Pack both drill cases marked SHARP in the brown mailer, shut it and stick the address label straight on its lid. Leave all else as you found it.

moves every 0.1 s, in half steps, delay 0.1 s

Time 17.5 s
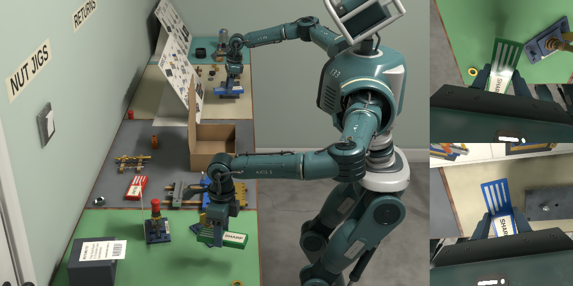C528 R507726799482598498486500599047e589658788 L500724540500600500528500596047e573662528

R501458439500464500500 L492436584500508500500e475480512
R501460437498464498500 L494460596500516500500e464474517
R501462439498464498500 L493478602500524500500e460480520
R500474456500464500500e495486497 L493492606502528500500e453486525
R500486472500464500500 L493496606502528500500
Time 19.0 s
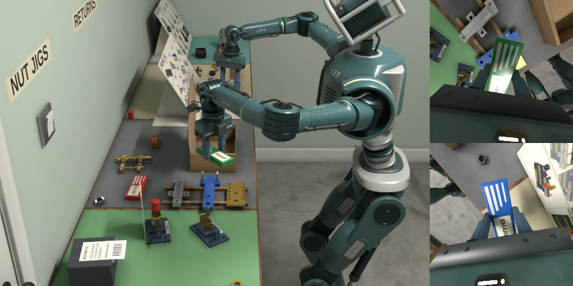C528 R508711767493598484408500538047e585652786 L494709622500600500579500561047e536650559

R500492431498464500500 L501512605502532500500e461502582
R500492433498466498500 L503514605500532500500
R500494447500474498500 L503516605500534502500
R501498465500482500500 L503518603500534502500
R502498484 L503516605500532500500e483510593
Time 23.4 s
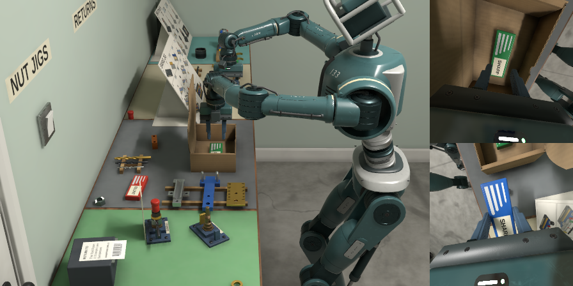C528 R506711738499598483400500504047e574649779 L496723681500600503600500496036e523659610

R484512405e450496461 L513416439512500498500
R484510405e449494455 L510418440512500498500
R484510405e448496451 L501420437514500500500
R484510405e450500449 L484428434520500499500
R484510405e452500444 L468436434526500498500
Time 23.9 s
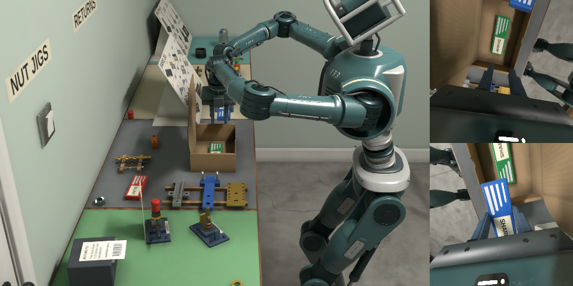C528 R502714712500599483400500504047e560648768 L498701665500599516600501497032e525649586

R482512406e453500438 L452446434528502498500
R483512410e456500436 L442452436530500498500
R488508429 L436462436532500497500
R493504452 L435476439530500500500
R497500478 L438516450520500501500
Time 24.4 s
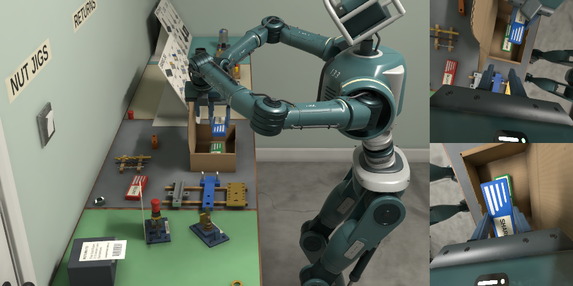C528 R498717688500599483400500504047e547648751 L485686647502591542600500496032e531652567

L446554463
L465556479
L480538491
L489520495
L496512499
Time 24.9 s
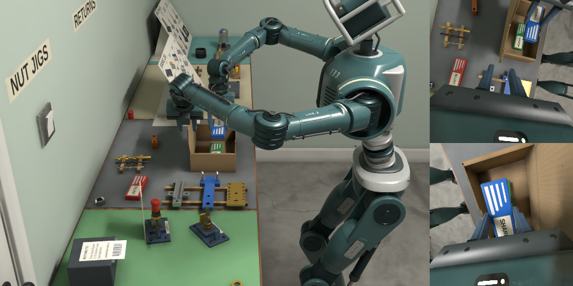C528 R497717686500598483400500504047e546648750 L473695638502586550600500496032e531660565

R500500500 L498506500
hold
hold
hold
R496514499
R492532499
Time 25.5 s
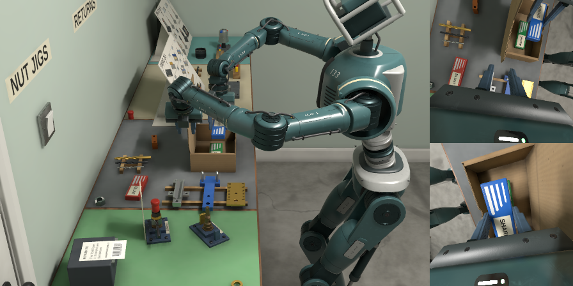C528 R497717686500598483400500504047e546648749 L473697638502587550600500496032e531660566

R488550498500498502500
R486558498
R492554499
R496542499
R498536498
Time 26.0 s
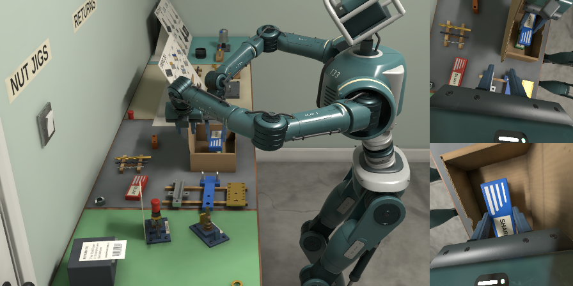C528 R494730685499599483400500503047e544655747 L472696638502587550600500496032e531660566

R500532500
R500526502
R500518500500500500519
R500508500
R500508500
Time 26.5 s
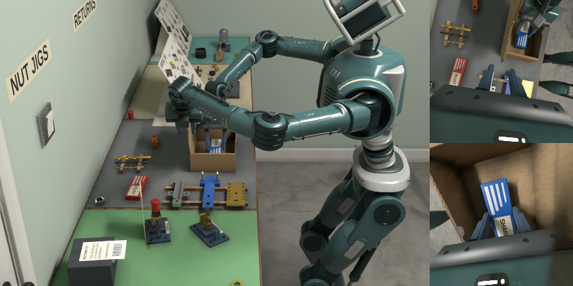C528 R494737685499598483400499503047e543660746 L473696638502587550600500496032e531660566

hold
hold
hold
hold
hold
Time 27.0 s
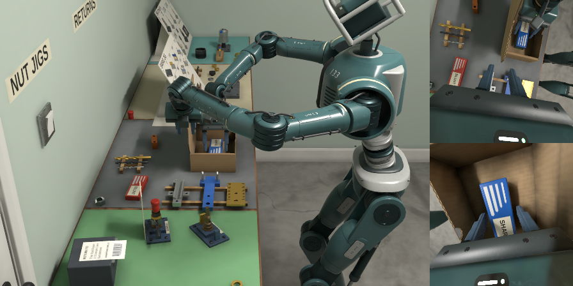C528 R494738685499599483400500503066e543660746 L472697638502587550600500496032e531660566

hold
hold
R500476500
R500450502500500500466
R501428510
R503416522
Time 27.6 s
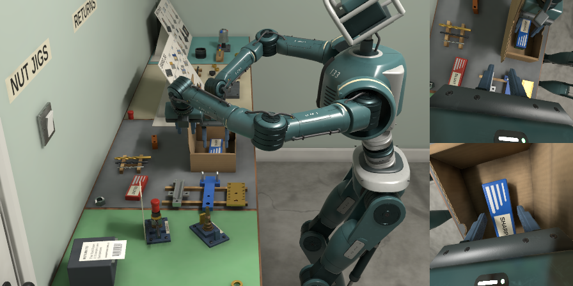C528 R494733685499599483400499503066e543658747 L473696638502587550600500496032e531660566

R506416540e525452533
R510422555
R509426563
R509428565502500498500
R507428566
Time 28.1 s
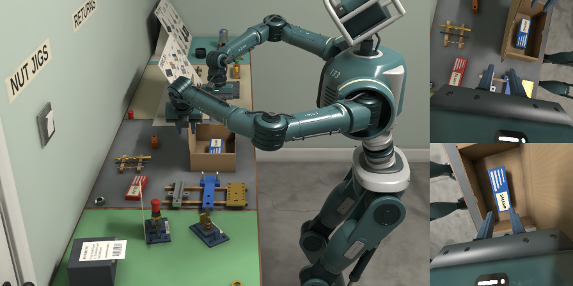C528 R496711697499598483400499503032e551646756 L473696638502587550600500496032e531660566

R505430566
R492432568
R476438570502500500500
R457450567
R442460563
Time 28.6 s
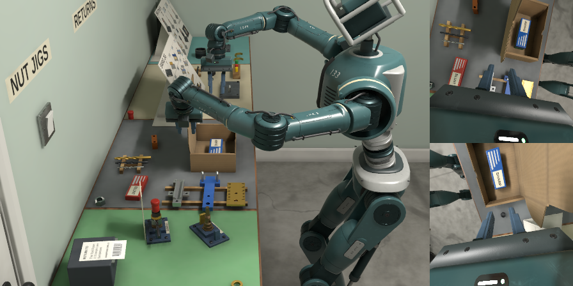C528 R495692715499599484400500503032e558641764 L473696638502587550600500496032e531660566

R429480555502500500500
R424498545504500499500
R441510529
R464514513504500501500
R481512507
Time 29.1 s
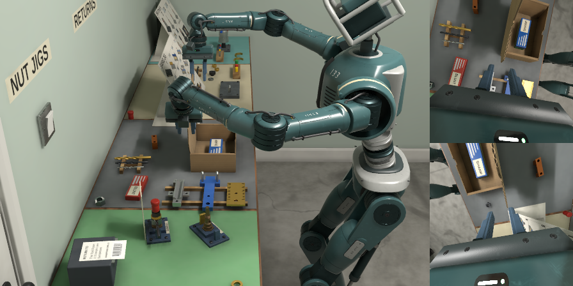C528 R478688729500599485400501503032e550642754 L472697638502587550600500496032e531660566

R488506504
R494502501
hold
hold
hold
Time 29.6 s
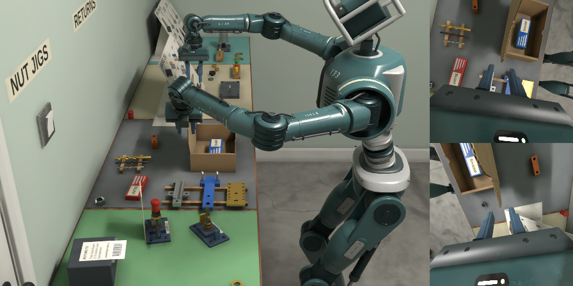C528 R475689730499599486400500503032e548644751 L473696638502587550600500496032e531660566

hold
R500518486500502500493e500498500 L502516512500500500493e499498504
R500534474 L503530524
R501542467500500500493 L504538528500500498500
R502540471 L504536528
R501532482 L504536528
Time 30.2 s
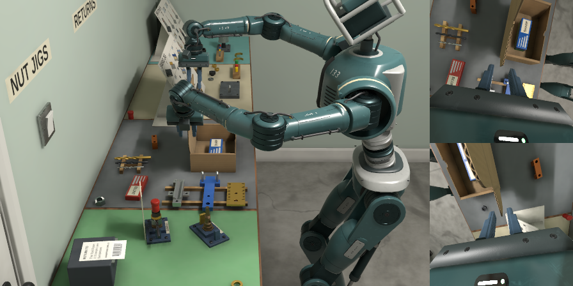C528 R475695725499599486400500504025e548645751 L473702642502587550600500496032e530662567

R501522492500500500493 L504534528
R500514498 L503528520
R500506500500500500493 L502520514500498500493
L501512506
R500500500500500500496 L500504502500500500493
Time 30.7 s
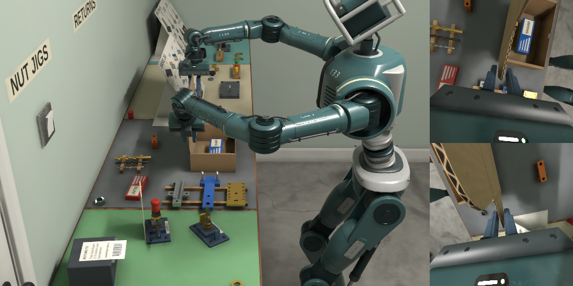C528 R475701723499599486400500504011e547647751 L474710648502587550600499497018e528666570

hold
R500500498500500500497 L498500500500500500496
hold
L500500500500500500497
hold
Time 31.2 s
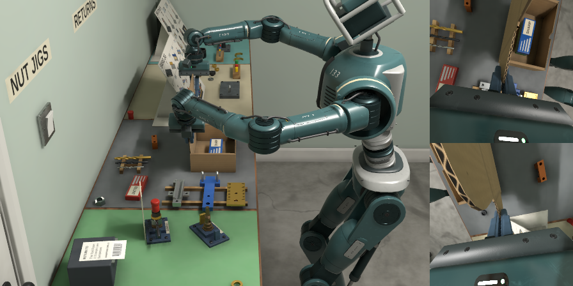C528 R475701723499599487400500504002e547647751 L474710649502587550600499497005e528666571

hold
R500498500500500500504
R500498500500502500500 L502500500
R504498499500508500500 L506500499500492500504
R508500499500518500500 L508500501500482500500
R510500499498528500500 L512500502500472500500
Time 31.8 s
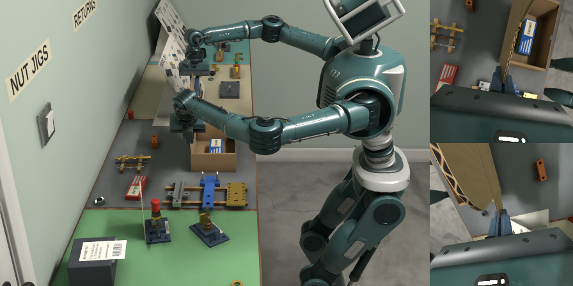C528 R476701722499599487400500508002e548647751 L474710649499587550600500502002e529666570

R512500498498534500500 L514500502500466500500e510484474
R512500498500538500500 L517500504502464498500
R514500496500540500500 L517498504502462498500
R514500496498540502500 L517500506500462500500
R515500494499538504500 L517500508500462502500
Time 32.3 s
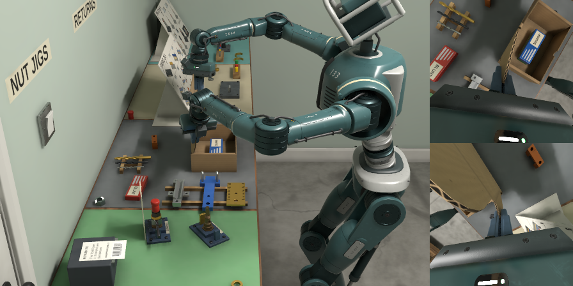C528 R479701722494599488408499540002e551645756 L478711649483586547594500534002e532663563

R515500494499538504500e514480514 L518500510502462502500
R513500492499538504500e514480512 L516500510502462502500
R513500492499538504500 L516500510502464502500
R513502490499538504500 L516502512502464502500
R513502490499538504500 L514502514502462502500
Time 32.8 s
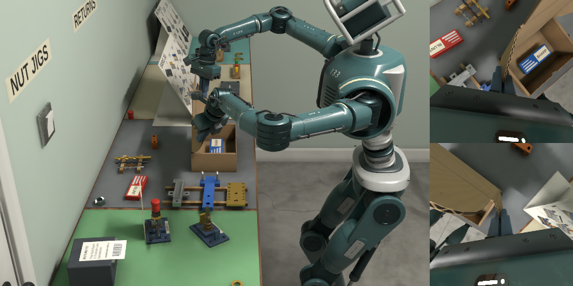C528 R483701720486599490428497570002e555641760 L482711651464585538576503565002e533659561

R513502490499538504500 L514502514503462504500
R512502488497538507500 L514502514503464504500
R514502488497538508500 L514504516503464506500
R514504488497536510500 L514504516505464507500
R514506486496534513500 L514506516505466509500
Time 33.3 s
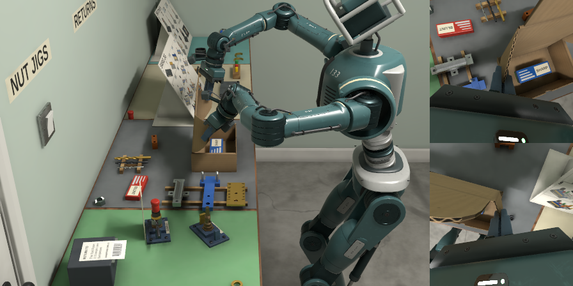C528 R486702717477597494458495591002e558638763 L486711654447581524548505588002e530659567

R514506486496534515500 L514508516506466511500e483502539
R516508486494534517500e515482504 L514510516508468513500e484508543
R518510487495530519500 L514512516508470515500
R520512487495528521500 L516514516509472517500
R520516487493526523500 L516516516509474521500
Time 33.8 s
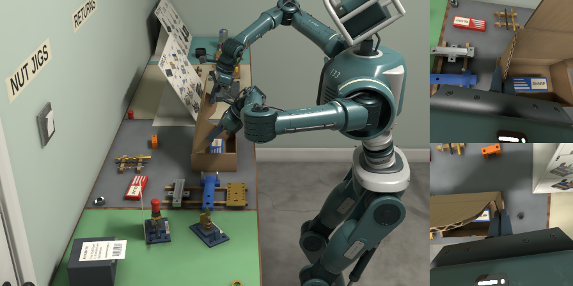C528 R491704714461592499489496599002e563634765 L489714658430571509517504598003e526661577

R521518489494522527500 L516518514510478525500
R523522489494516529500e509514517 L516522510508486529500
R523528491497510533500e504542526 L515524508507490531500
R523532493499504535500e502554526 L513528506505496532500
R521532495501500534500 L511528505503500534500
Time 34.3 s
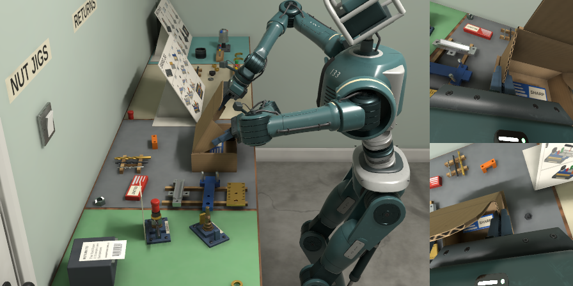C528 R496709712436577503507502600003e566638770 L493718660412548500499498600003e523670588

R515526494503498524500 L509522505502502526500
R509518495502498516540 L505516503500502516500e501514518
R503510493501496508540 L503510504
R500504498502498502540
R500502500502500498540
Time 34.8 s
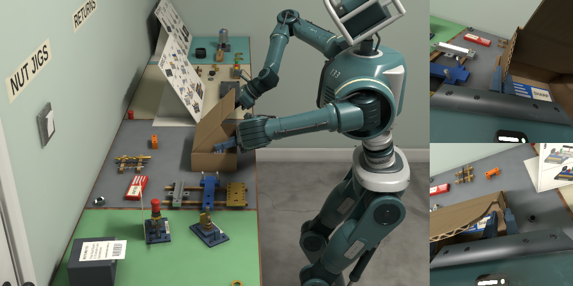C528 R499714711423563503506503600021e566647773 L494722660405530501500497600002e523676594

R500502502502500498532
hold
hold
hold
hold
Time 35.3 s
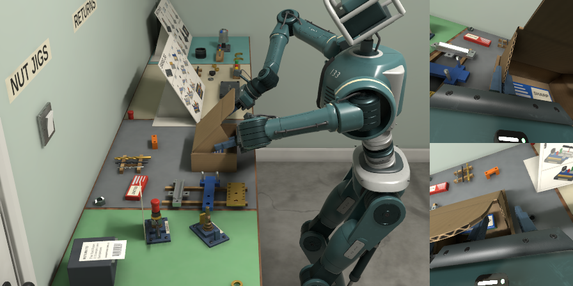C528 R500714711423564503506502600058e565647773 L494722660405531501500497600002e523676594

hold
R512488502504492497500e516500512
R527476506507484493500e536498527
R534466513511478490500e551486533
R531464522514474488500e562486538
R522466529516470486500e566494537
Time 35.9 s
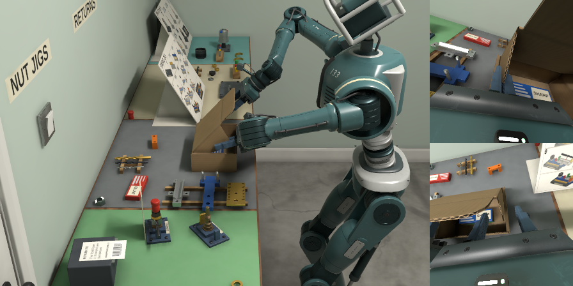C528 R505708713427568498493495600058e572646778 L494722660405531501500497600002e523676594

R511470535516468486500
R503472538516468488500
R503472538516468488500e545500518
R501470534516468486500e535506515
R498468527516470486500
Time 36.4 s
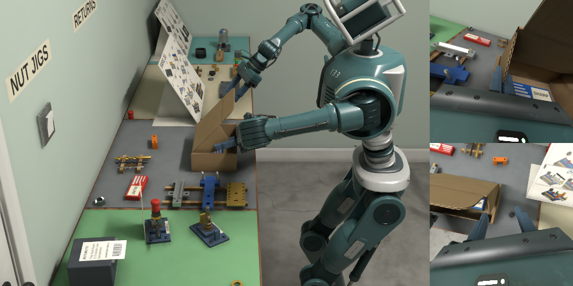C528 R508700723438578489463484592058e588645785 L494722660405531501500497600002e523676594

R494462513516470486500
R490456503516468488500
R490454497516468488500
R489452492516468486500
R486452488516470486500
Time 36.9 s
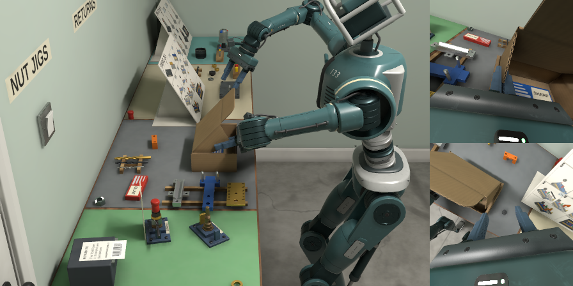C528 R507690725451586486439478576058e588640784 L494722660405531501500497600002e523676594

R488458484516470488500
R486470474516468488500
R484480462516468488500
R483494450516470486500e444468447
R483502440516470486500
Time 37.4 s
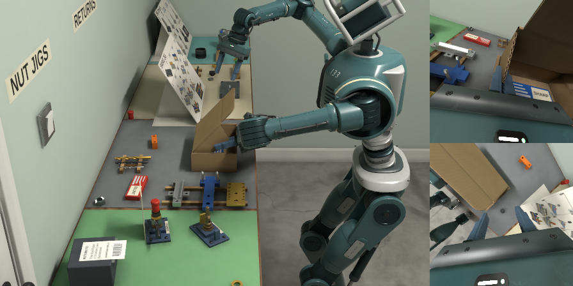C528 R503680717468594487415478548058e577632775 L494722660405531501500497600002e523676594

R482506434516470488500
R483506436516470488500
R483506436514470488500
R483506436514470488500
R487512439514472488500
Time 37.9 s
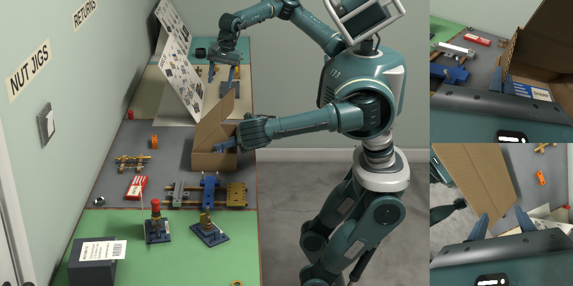C528 R498681701482598494404483521058e561627758 L494722660405531501500497600002e523676594

R492520445513476490500
R499530454e475502455
R507538463502496500500
R516544473
R520548485
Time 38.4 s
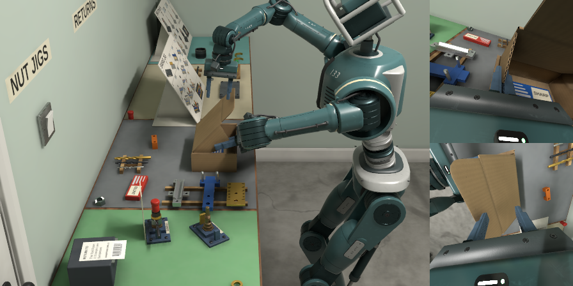C528 R498689686489599501401489503058e551628743 L494722660405531501500497600002e523676594

R517552493
R512560498
R496564499
R482558501
R476548501
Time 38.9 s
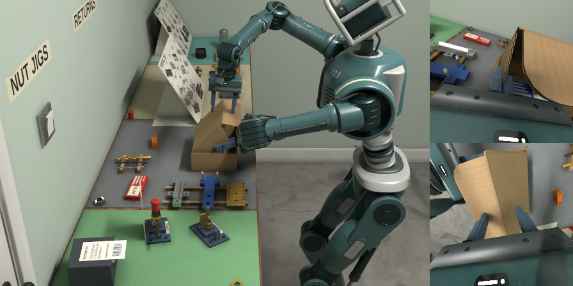C528 R501700685491600501400491503060e549632744 L494723660405530501500498600003e523676594

R474550502499502504493 L503496504
R474546502
R496502501500500500500 L496502501500500500500
hold
R494506499501502506504
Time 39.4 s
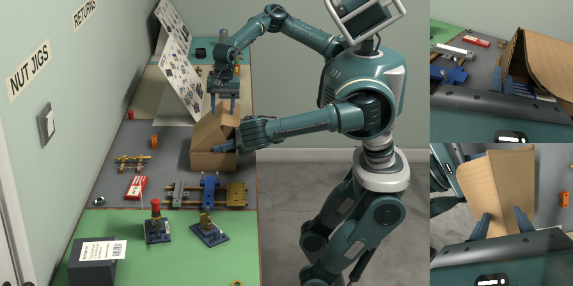C528 R501701685497600500400497502053e548635743 L493724660404526502501498600003e524677595

hold
L500502498
R494504501499500504500 L500502498500498498511
hold
hold
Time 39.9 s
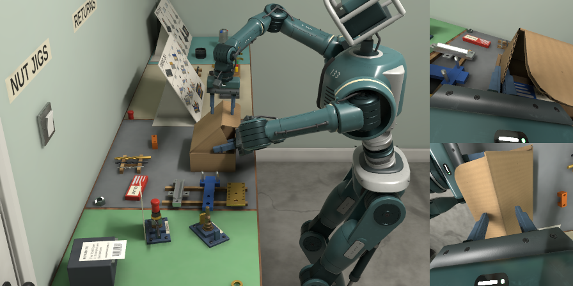C528 R500702685495600500400495502058e548634743 L493724659404527501501498600010e524677594

hold
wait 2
L500500500
L510498501
L524494501
L522494501
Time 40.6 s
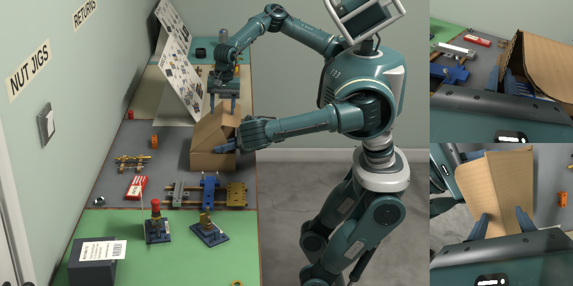C528 R501702685495600500400495502058e548634743 L495723660404528501500498600013e524677595

hold
L500500500
L500500498500500500495
hold
L500500500500500500497
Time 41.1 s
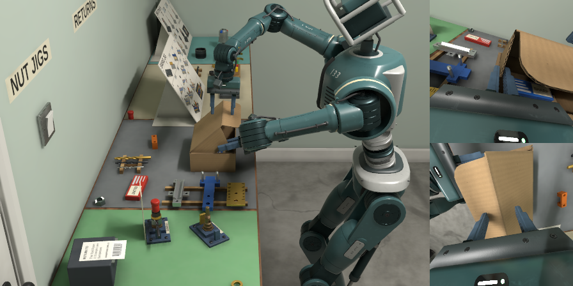C528 R501702685495600500400495502058e548634743 L497723660404528501500498600010e524678595

L500500502500500500497
hold
hold
hold
L500500500500500500497
hold
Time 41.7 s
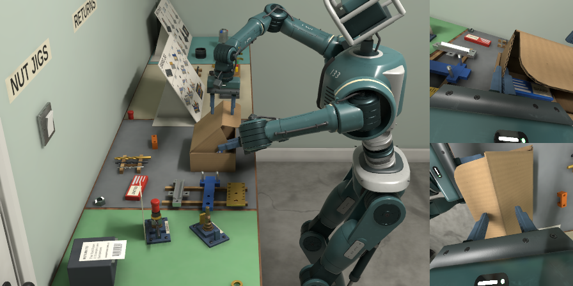C528 R501702685495600500400495502058e548634743 L497723660404528501501498600002e524678595

hold
L500500500500500498504
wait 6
L498502502
Le499494508
hold
L498502502498500500500
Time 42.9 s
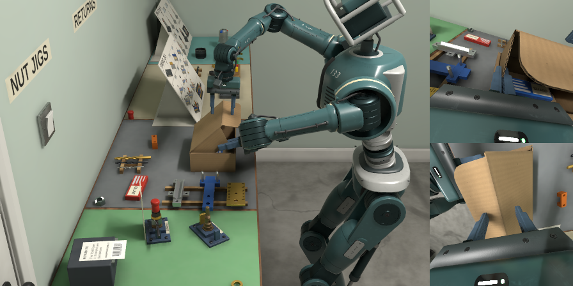C528 R500701685495600500400495502058e548634743 L497722660404528501501498600002e524677595

hold
R496506501500502502493 L498502500500500500512
hold
R494504501500500502500 L500500500
R494504503500500502493
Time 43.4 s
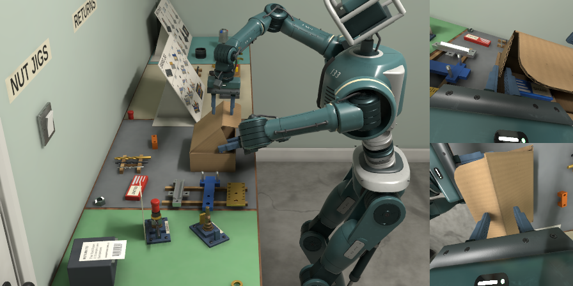C528 R501702685495600500400495502051e548634743 L497723660404528501501498600014e524677596

hold
R496504503500500502495
hold
hold
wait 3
L502502500498500502500
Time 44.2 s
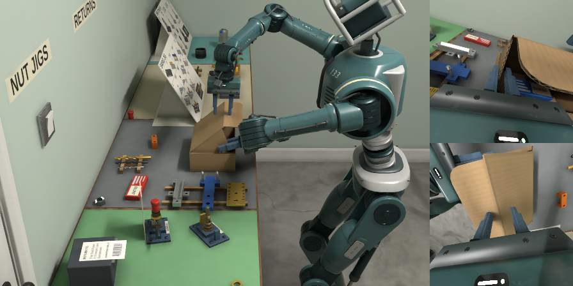C528 R501702685495600500400495502040e548634743 L497722660404528501501498600014e524677596

L506502501499500508495
L506502501501500508500
L502502500501500504495
L502502500500500502497
hold
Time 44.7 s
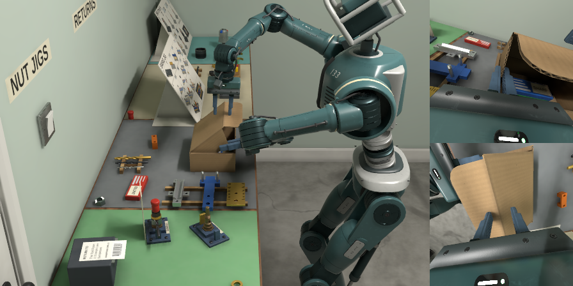C528 R501702685495600500400495502040e548634743 L498723660403523501501498600003e524678597

L500500502500500500497
hold
hold
L500500502500500500504
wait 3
R494504503500502502518
R495514507499502510500
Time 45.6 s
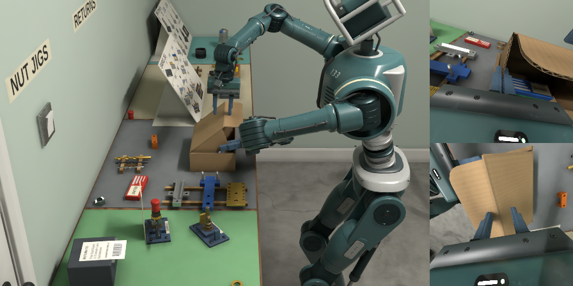C528 R501702685495600500400495502040e548634743 L498723660403523501501498600002e524679597

R499528510501502518500
R497536510501502520500
R485544510502502516500
R481548509503502510493
R481548511
